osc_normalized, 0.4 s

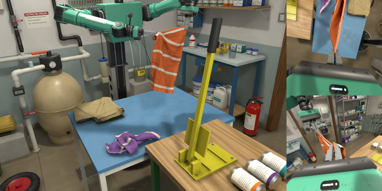R 744 -89 1371, 51 85 -14, 86 -51 0, 6. L 750 131 1381, 0 -27 -96, -100 0 0, 3. Base. Camera 1905 -784 1586, -81 42 -41, 48 88 -5

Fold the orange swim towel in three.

[-0.023, 0.008, -0.076, 0.013, -0.007, 0.057, 0.92, -0.027, -0.041, 0.074, 0.041, -0.034, 0.002, 1.00, 0.000, 0.000, 0.000]
